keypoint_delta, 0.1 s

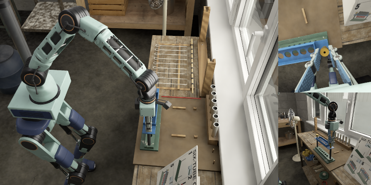R 1 1014 719, 1 100 1, -5 1 -100, 26. Base. Camera 2017, -3 74 67, 100 4 0

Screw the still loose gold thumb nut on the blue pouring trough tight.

R502500499505500514491500486 B500500500
